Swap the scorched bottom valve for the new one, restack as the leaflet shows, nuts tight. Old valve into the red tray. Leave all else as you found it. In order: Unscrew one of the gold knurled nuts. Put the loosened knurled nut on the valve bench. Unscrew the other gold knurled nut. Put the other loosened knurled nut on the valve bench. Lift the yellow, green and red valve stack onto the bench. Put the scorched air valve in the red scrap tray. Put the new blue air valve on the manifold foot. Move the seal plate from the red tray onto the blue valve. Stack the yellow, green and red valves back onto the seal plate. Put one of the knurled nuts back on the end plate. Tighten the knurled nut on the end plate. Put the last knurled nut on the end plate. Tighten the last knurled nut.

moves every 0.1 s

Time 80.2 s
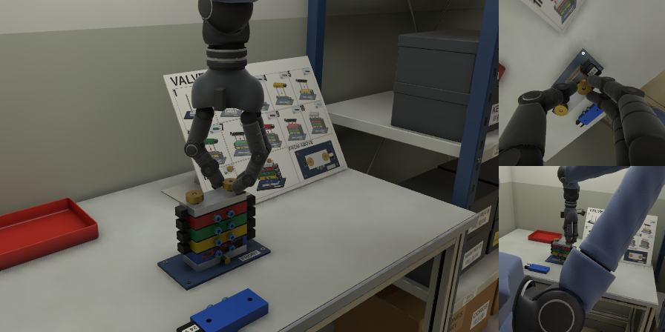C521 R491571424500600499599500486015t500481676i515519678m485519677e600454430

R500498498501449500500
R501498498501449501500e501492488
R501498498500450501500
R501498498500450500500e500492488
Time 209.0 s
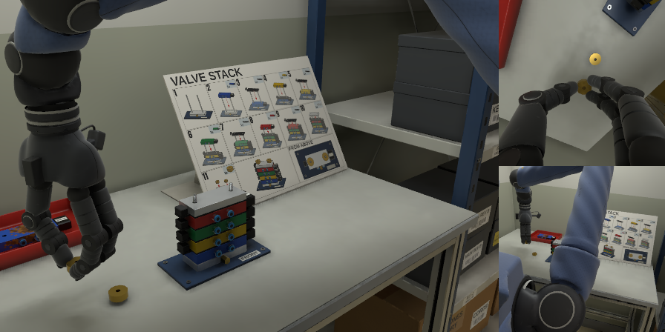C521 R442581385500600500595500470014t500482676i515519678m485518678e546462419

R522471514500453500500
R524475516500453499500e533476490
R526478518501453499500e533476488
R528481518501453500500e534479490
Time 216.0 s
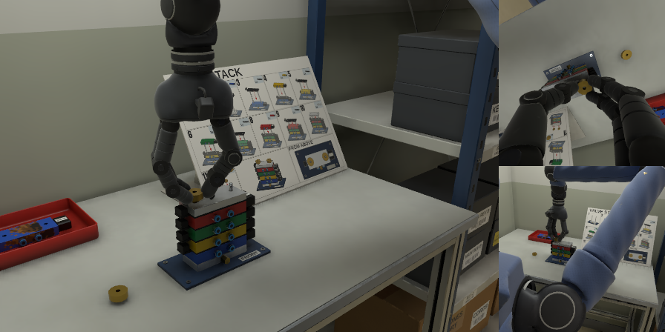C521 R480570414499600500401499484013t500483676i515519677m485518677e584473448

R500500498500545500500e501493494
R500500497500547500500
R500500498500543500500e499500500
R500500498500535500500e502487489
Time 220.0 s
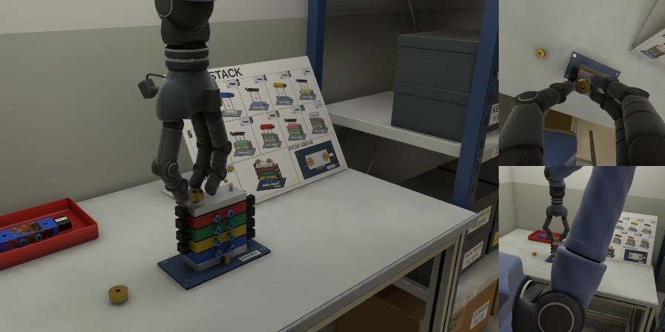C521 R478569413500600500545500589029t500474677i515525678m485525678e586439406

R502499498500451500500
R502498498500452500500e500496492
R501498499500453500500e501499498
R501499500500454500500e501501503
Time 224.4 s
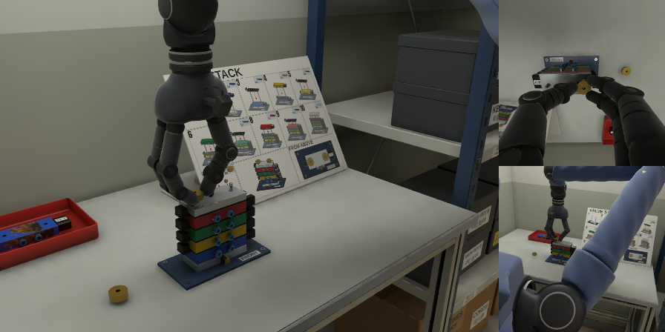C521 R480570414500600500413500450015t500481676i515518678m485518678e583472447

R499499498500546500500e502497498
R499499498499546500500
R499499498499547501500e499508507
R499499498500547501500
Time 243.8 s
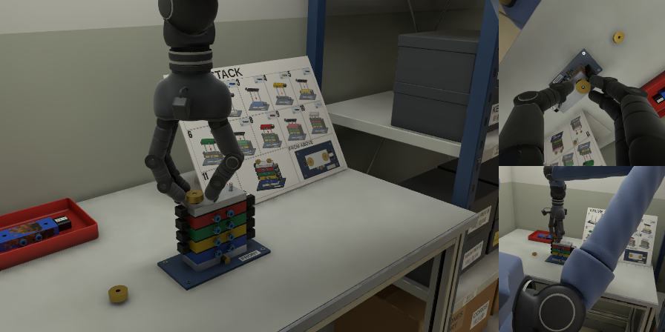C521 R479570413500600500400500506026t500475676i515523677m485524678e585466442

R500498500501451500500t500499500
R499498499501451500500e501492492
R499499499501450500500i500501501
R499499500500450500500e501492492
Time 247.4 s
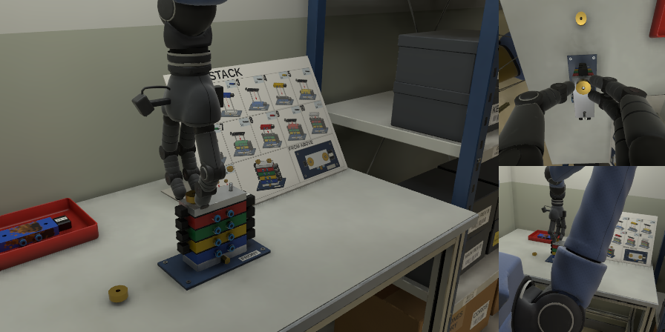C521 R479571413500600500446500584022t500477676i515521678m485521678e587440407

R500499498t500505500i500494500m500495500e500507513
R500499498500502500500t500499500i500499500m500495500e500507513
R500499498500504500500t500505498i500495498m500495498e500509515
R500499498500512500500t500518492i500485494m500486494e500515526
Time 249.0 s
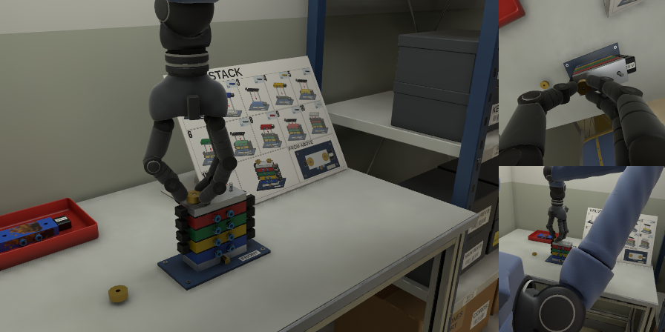C521 R478571413500600500598500517013t500482675i515516677m485517677e585462438

R500498499500547500500e498505505
R500498499500547500500e499503503
R500498499500548500500
R500498499500549500500e499509508
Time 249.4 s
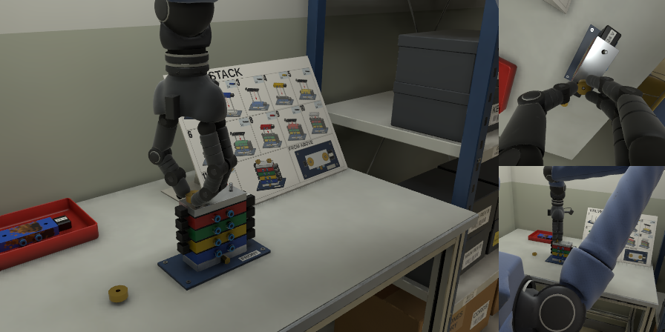C521 R478571414500600500586500449013t500482675i515516677m485517677e584464440

R500498499500549500500
R500498498500550500500e499509509
R500498498499550500500
R500498498500550501500e500510510
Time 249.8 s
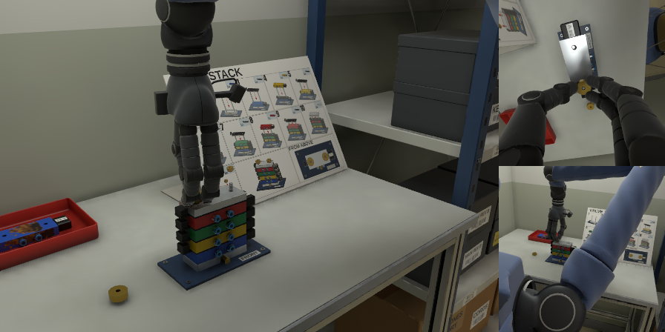C521 R479571414500600500530500405013t500481675i515516677m485517677e584468443

R501498498500550500500
R500498498500550500500e499509508
R500498498499550500500
R500498498500549500500e500508508
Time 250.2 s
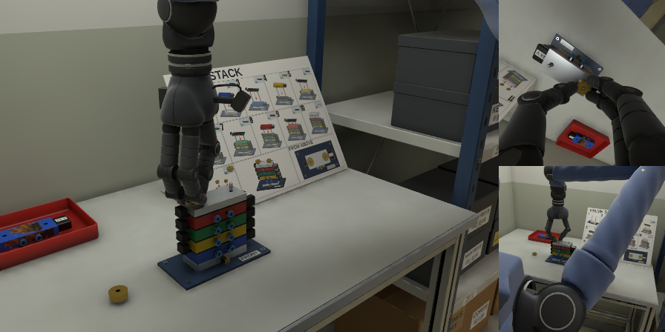C521 R479571414500600500458500409013t500481675i515516677m485517677e583471446

R500498498500549500500
R500498497500548500500e500506505
R500498497500546501500e504495496
R500498497500546501500e504493495
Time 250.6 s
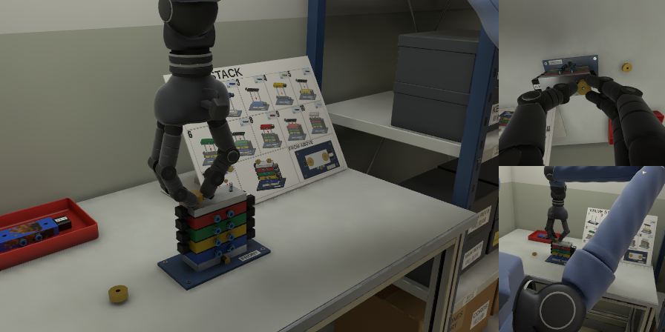C521 R480571413500600500409500458013t500481675i515516677m485518678e583472447

R499498497500547500500
R499498498499548500500e498508506
R499498498500548500500
R499498498500546500500e500504503
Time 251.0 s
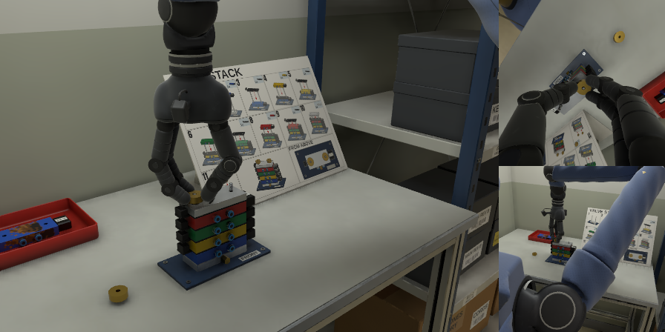C521 R480571413500600500403500525013t500481675i515516677m485518678e583473448

R499498498500539501500e504493495
R499498498500529501500e506486489
R500498498500516500500
R500498499t500530485i500477490m500472487
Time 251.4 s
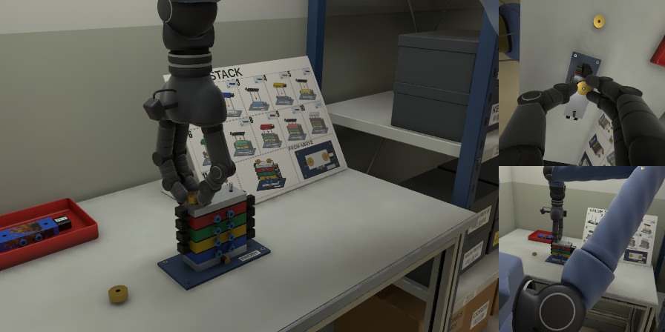C521 R479571412500600500422500563013t500482675i515515677m485519678e584469445

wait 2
Rt500520491i500485494m500481492
Rt500505499i500496499m500495499
Rt500499500i500501500m500501500
Rt500498500i500502500m500502500
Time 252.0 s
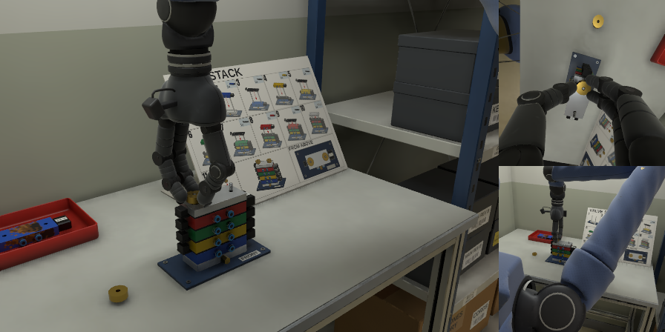C521 R479571412500600500422500563016t500479676i515516678m485520679e584469445

Rt500497499i500503499m500503499
Rt500495500i500508500m500505500
Rt500493500i500511500m500507500
Rt500495501i500511500m500504500
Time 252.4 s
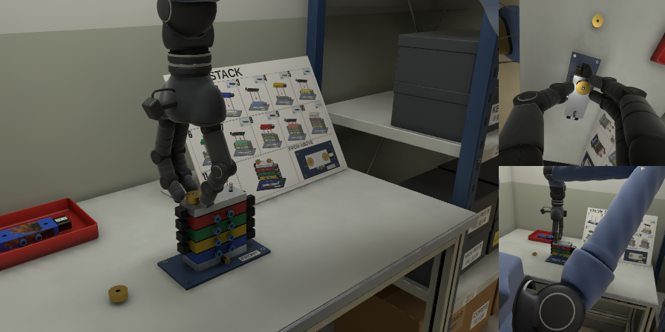C521 R479571413500600500423500564028t500474676i515523678m485525678e584469445

Ri500506500
Ri500501500
hold
hold
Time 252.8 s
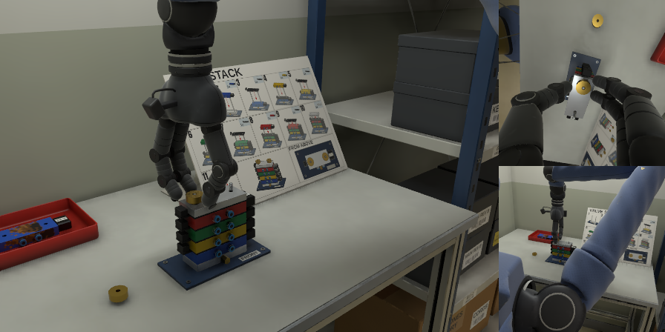C521 R479571413500600500423500564034t500471677i515528678m485527678e584469445

R500496498e502496497
R500488498e506486488
R498482497500497500500e506480482
R492484493501489500500e498484483
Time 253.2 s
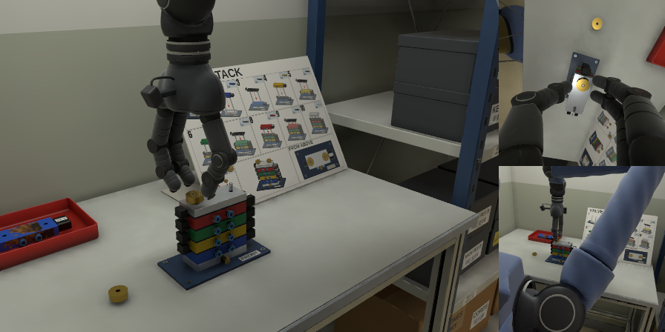C521 R479566412500600500421500561034t500471677i515527678m485527678e586464440

R487490489501479500500e489490487
R483496487500467500500e485492488
R481500485500459500500
R482503484500455500500e480499493
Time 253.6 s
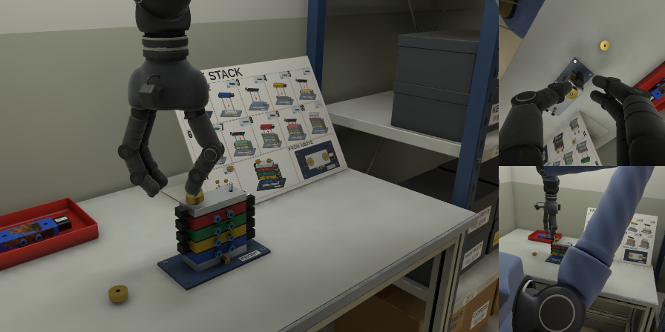C521 R471565407500600500401500514034t500471677i515527678m485527678e579459433

R482504485500454500500e481500493
R482505486500454501500e482497489
R483507485501454501500e483495487
R483508485501454501500e483495487
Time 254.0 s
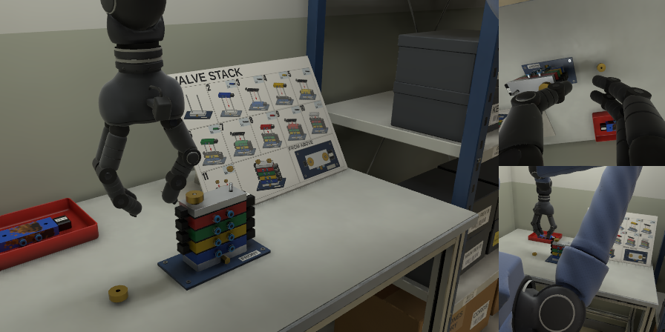C521 R463568401500600500415500448034t500471677i515527678m485527678e571457428

R484510487500454500500e483496487
R485512488500454500500e483497488
R485514488500454501500e484498488
R487515489500454501500e484498489
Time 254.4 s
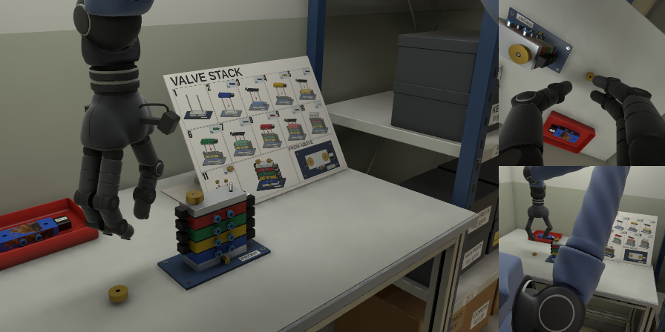C521 R457574396500600500467500405034t500471677i515527678m485527678e563455421

R489516490500454501500e485498489
R490518491500454501500e485499490
R492520492500455500500
R494520494500458500500e486506499
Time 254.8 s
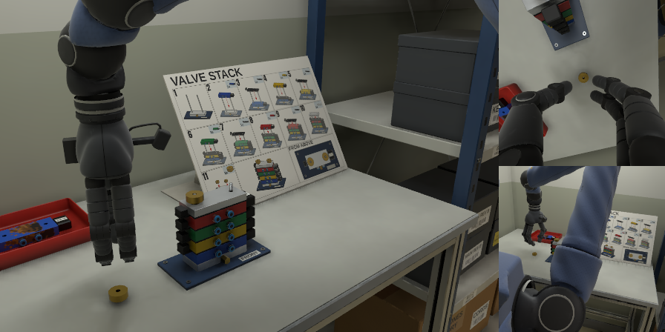C521 R453583393501600500534500406034t500471677i515527678m485527678e557454416

R496520496500464501500
R498518498500475501500
R499513498500486501500
R499506497501494501500
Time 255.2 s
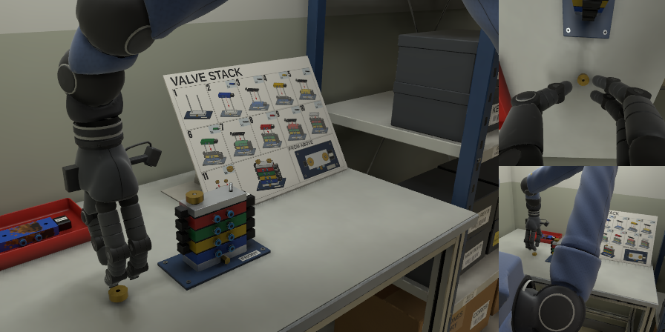C521 R452590393500600500562500422034t500471677i515527678m485527678e553456416

hold
R501499498500500500500
hold
hold
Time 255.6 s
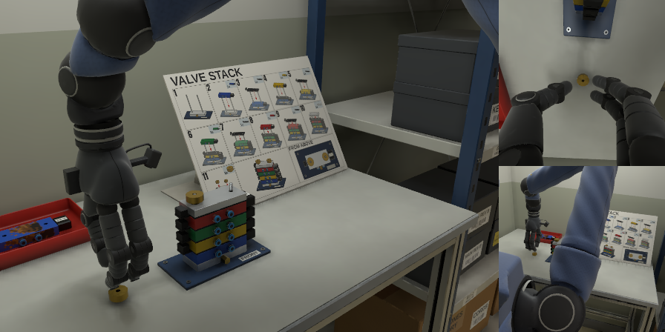C521 R452590393500600500563500422034t500471677i515527678m485527678e553456416

hold
R500505499t500501500
R501512499t500505498i500497499m500496499
R501517499t500501500i500499500m500499500
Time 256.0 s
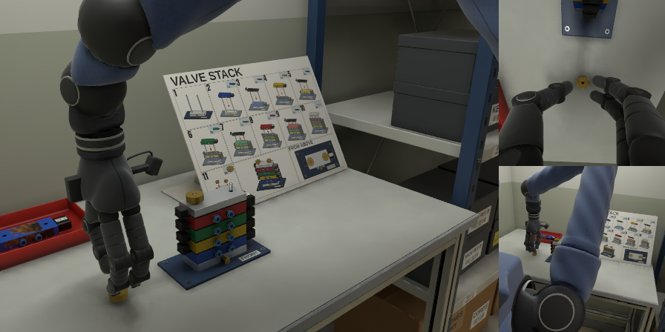C521 R452594393500600500563500422030t500474676i515526677m485525678e552458417

R500517499t500505499i500497500m500496499e491514512
R500513498t500498501i500500501m500501501e492516515
R500508499e494515515
R500503499e497509509
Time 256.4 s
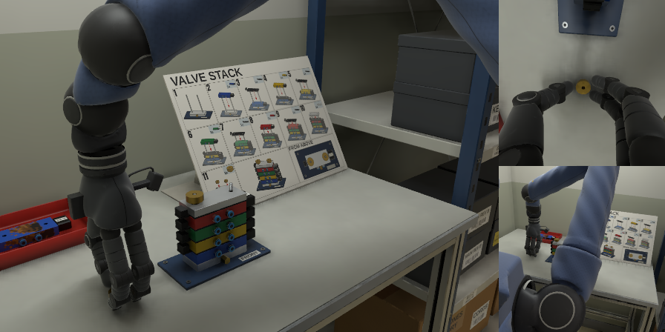C521 R452599393500600500563500422030t500473676i515526678m485526678e549463422

Rm500501500
hold
hold
Rt500505500i500495500m500495500
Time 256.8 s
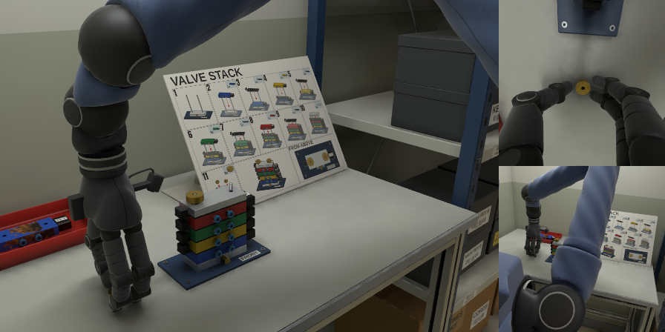C521 R452600393500600500563500422031t500473676i515526678m485526678e549464423

hold
Rt500505500i500495500m500495500
Rt500505500i500495500m500494500
Rt500505500i500495500m500495500
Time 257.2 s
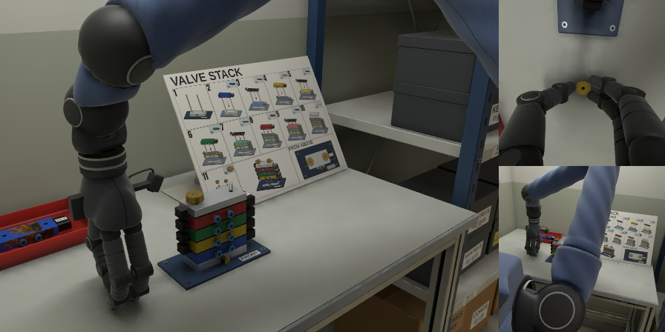C521 R452600393500600500563500422019t500479677i515520678m485520679e549464423

Rt500500501i500495500m500494500
Rt500499500i500498500m500500499
Rt500506498i500496499m500495498
Rt500513495i500493497m500492497
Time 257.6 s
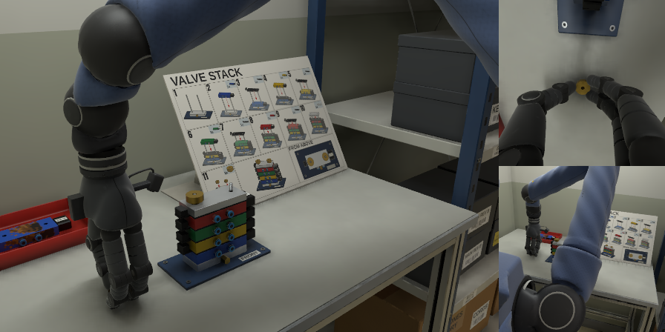C521 R452600393500600500563500422017t500479677i515518678m485519678e549463423

Rt500517493i500490496m500488496
R500494499t500515494
R501485499500498500500t500510496i500493497m500491497
R502474499500489500500
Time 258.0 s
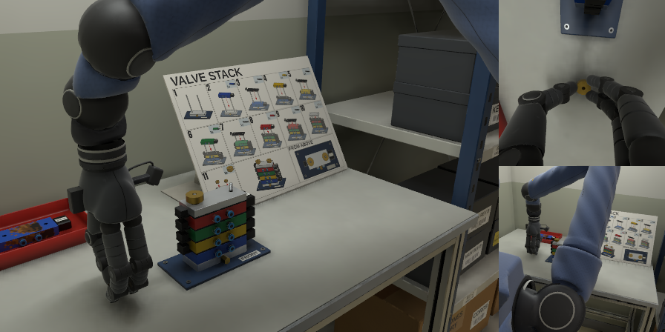C521 R452596393500600500565500424015t500481676i515517678m485518678e550462423

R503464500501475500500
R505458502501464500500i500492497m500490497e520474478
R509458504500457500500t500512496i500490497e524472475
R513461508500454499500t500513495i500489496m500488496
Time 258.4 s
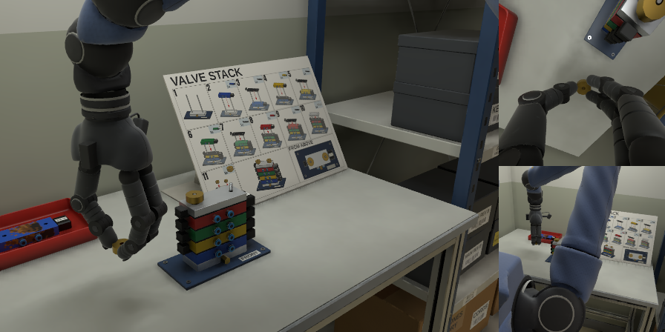C521 R455579394499600500595500470015t500481676i515517678m485518678e559452414

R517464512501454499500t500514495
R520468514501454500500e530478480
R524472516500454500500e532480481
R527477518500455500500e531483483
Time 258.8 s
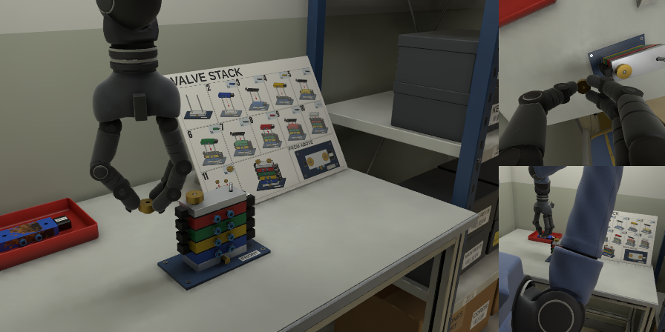C521 R464566401500600500593500537002t500488674i515512676m485513677e573442405

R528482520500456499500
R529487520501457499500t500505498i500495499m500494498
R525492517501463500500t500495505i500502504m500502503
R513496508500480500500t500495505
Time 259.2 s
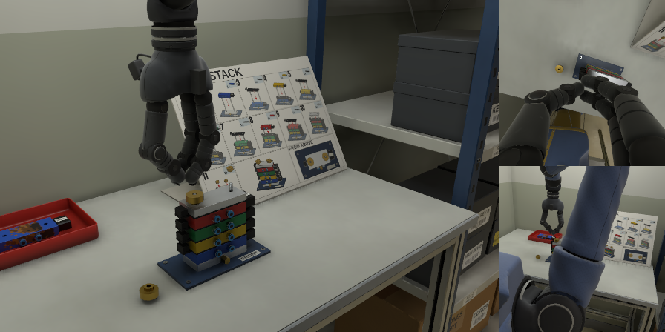C521 R475562409499600500558501581000t500491674i515509677m485508676e586436399

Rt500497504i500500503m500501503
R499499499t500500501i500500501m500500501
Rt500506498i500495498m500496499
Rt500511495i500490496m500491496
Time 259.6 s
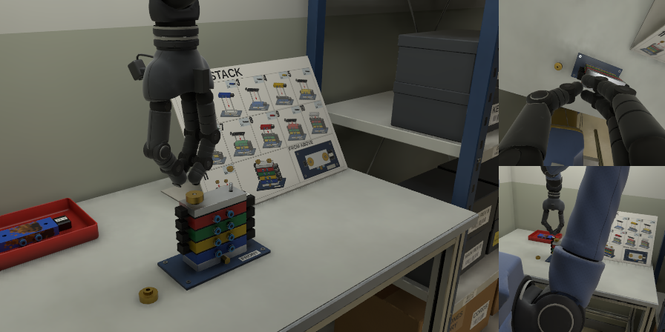C521 R475562410500600500557500582000t500492676i515507678m485508678e586436399

Rt500512495i500490496m500490496
Rt500497502i500504502m500505502
Rt500473509i500535509m500522507
Rt500442510i500564507m500567507
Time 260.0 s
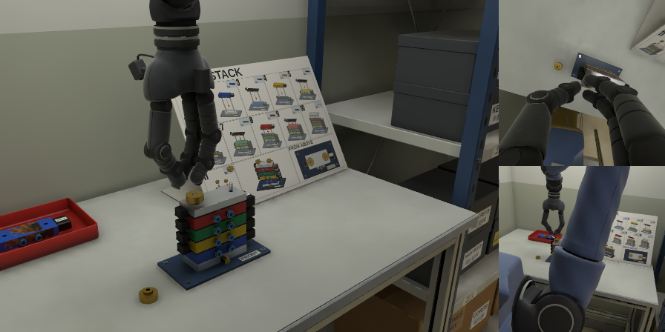C521 R476562410500600500557500582020t500479681i515524684m485519682e586436399

Rt500430502i500567501m500575500
Rt500442493i500546495
Rt500468492i500527493m500529492
Rt500484495i500516495
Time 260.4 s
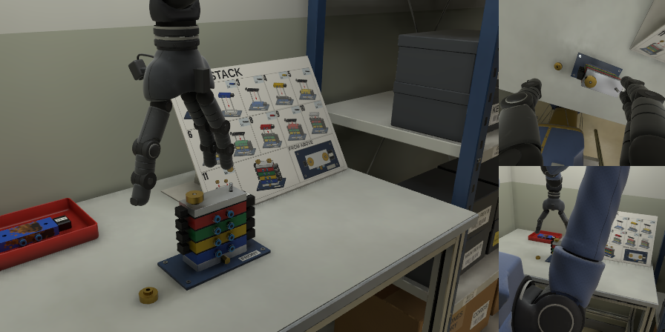C521 R476562410500600500557500582150t500412678i515583681m485587680e586436399

Rt500495498
R499498498500499500500t500502499i500500498m500498499
R495495492500497500500t500511499i500490499m500489500e496504507
R490492486500494500500t500510499i500490499m500489500e493506511
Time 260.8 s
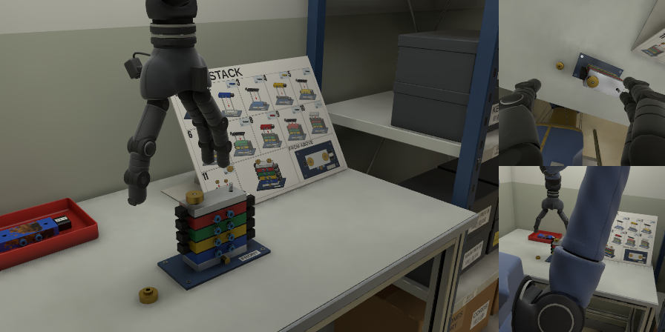C521 R474561408500600500555500584142t500417677i515581679m485582679e586436399

R487493482500489500500t500510499i500490499m500490499e489507511
R485496480500485500500t500508499i500489499m500490499e486507510
R485501479500483500500t500507500i500488500m500489500e483509512
R486507480500482500500t500506500i500488500m500488500e481511514
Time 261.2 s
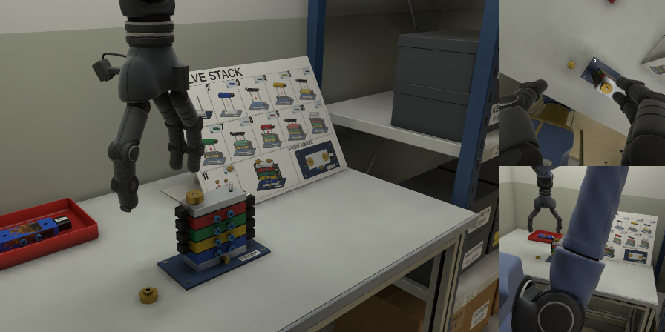C521 R468560400500600500535500594119t500427677i515568678m485569678e581439403

R488513483500482500500t500506500i500487500m500488500e481513517
R490518486500483500500t500507500i500488500m500488500e481515519
R493520489500483500500t500508500i500488500m500488500e482517521
R494521490500482501500t500508500i500488499m500488500e483518522
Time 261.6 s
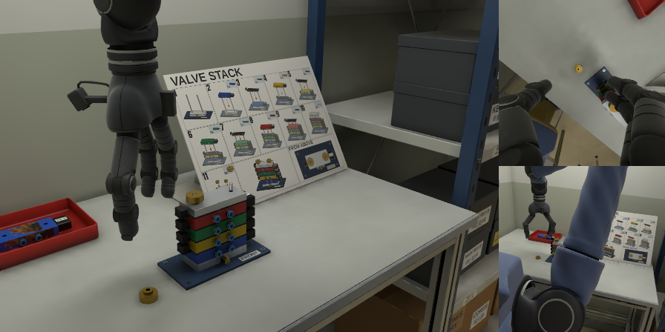C521 R464569395500600500509500600096t500435677i515553678m485554678e573445410

R495522492500482501500t500509500i500488494m500488496e483519523
R496523494500483500500t500509500i500488489m500488490e483519522
R497524495500482500500t500510500i500486484m500487484e484516515
R497524495501482500500t500509500i500488488m500488486
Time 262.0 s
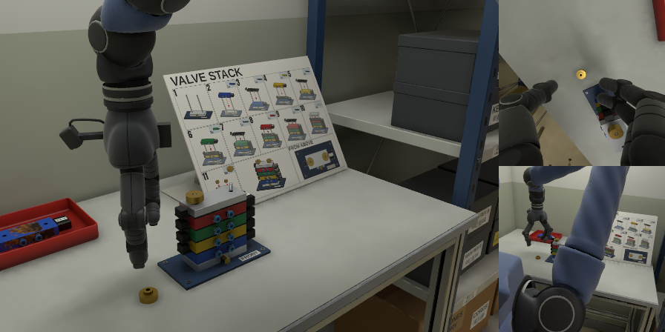C521 R462579393500600500482500598067t500447677i515535664m485537665e566451418

R498523495501483500500t500511493i500491493m500490492
R499523496500483501500t500512488i500498498m500497497
R500524498500484501500t500512484i500497499m500497499
R500522499500486500500t500512488
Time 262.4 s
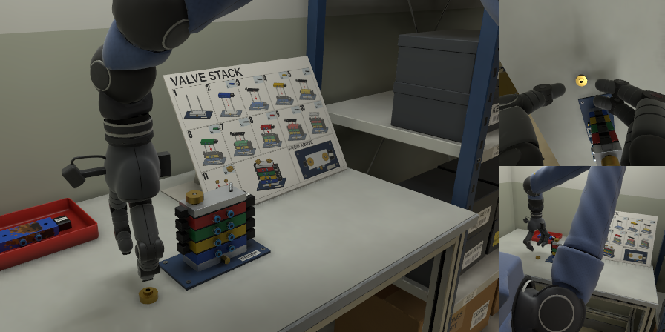C521 R461590392500600500458500591045t500463663i515530660m485530660e561454419

R499519498500490500500t500508495i500499500m500499500
R500514498500495500500t500498504i500498499m500497499
R501507498t500494504i500500501m500499500
Rt500501498
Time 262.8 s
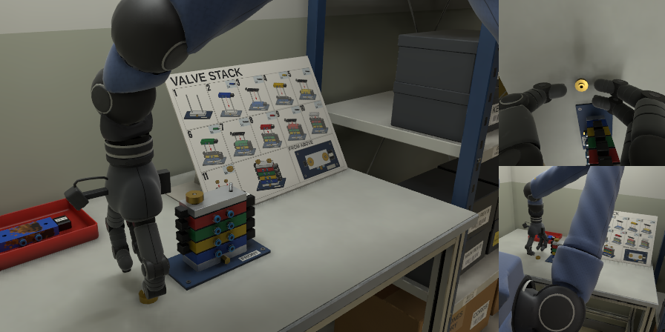C521 R461595392500600500452500588043t500463663i515528660m485528660e558457420

hold
Rt500505496
Ri500500499
Rt500503499
Rt500502500
R500499499
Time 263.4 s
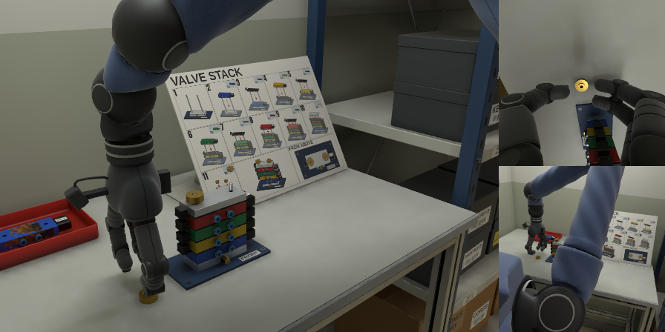C521 R461595392500600500452500588036t500470659i515529660m485529660e558457420

hold
hold
R499506499t500501500i500499500m500499500
R499514498t500504498i500497499m500497499
R499518498t500501500i500499500m500499500
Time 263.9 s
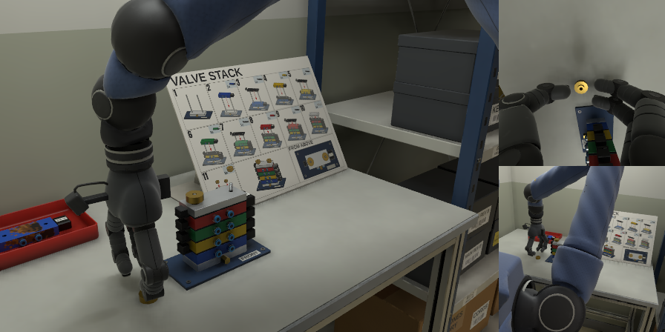C521 R461598392500600500452500588034t500471658i515528660m485528660e556458421

R500516499t500504498i500496499m500496499
R500511499t500500501i500499500m500499500e494505503
R501508499t500499501i500500501m500500501
R500506499
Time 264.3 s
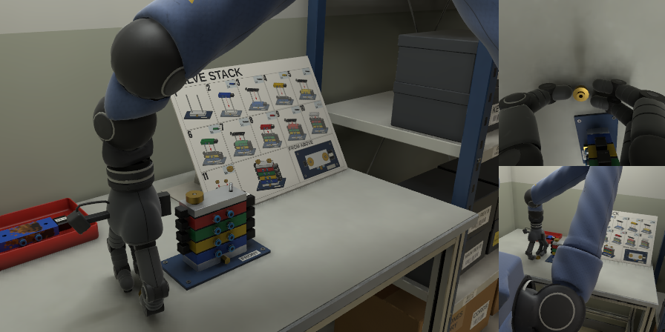C521 R461604392500600500452500588031t500473658i515526659m485526660e553460422

R500505499
Rm500501500
hold
hold
R500500498
R500499498i500501501m500502501
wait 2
R501499499t500505500i500495500m500496500
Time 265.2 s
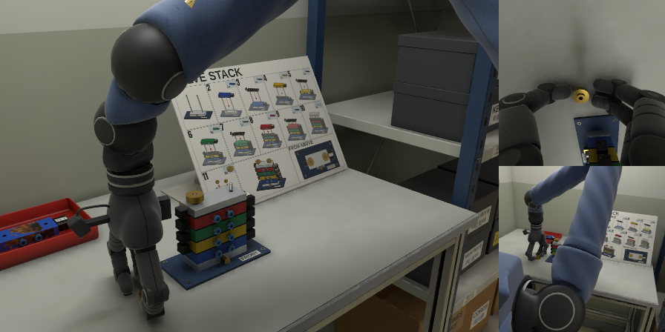C521 R461605392500600500452500588033t500472659i515527660m485527660e553461422

Rm500495500
Rt500505500i500495500
Rt500503500i500495500m500495500
Ri500495500m500495500
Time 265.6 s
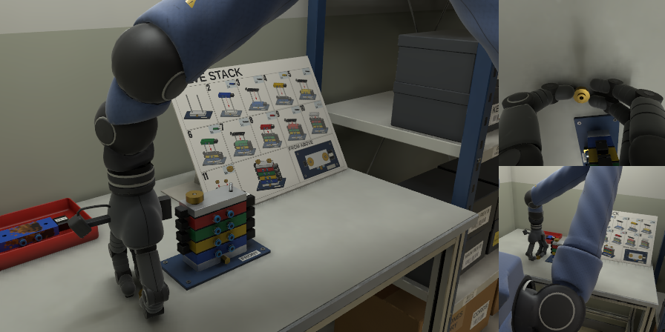C521 R461605392500600500452500588022t500477659i515521660m485522660e553461422

Rt500503500i500495500m500499500
Rt500498500i500495500m500501500
Ri500495500
Ri500495500
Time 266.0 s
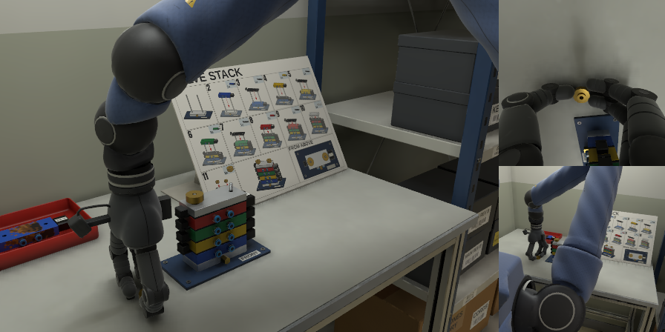C521 R461605392500600500452500588020t500476659i515515660m485522660e553461422

Ri500495500
Ri500495500
Ri500495500
Rt500503500i500500499m500499500
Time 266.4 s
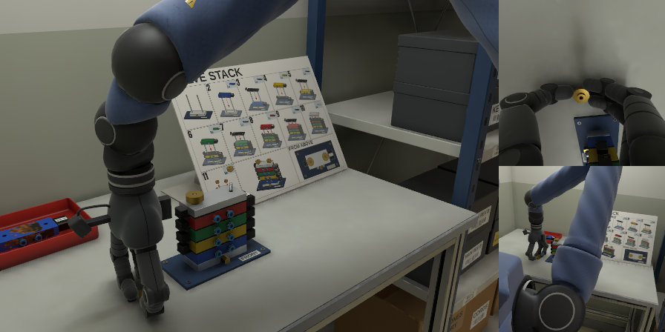C521 R461605392500600500452500588018t500475659i515509660m485522660e553461422

Rt500505499i500499499m500497499
Rt500505499m500496499
hold
Rt500503499i500499500m500496499
Rt500504499i500499500
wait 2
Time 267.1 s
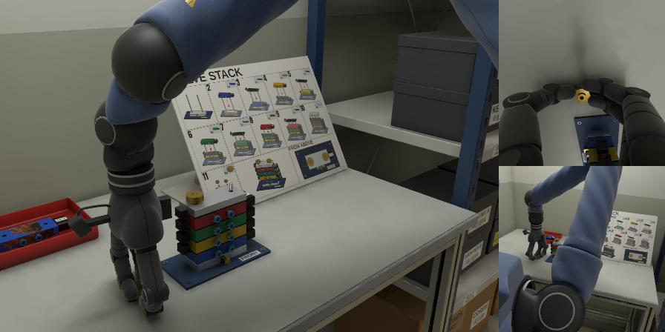C521 R461605392500600500452500588013t500479659i515508659m485521660e553461422

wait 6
R500495499
R500491499
R500489498
R500490498
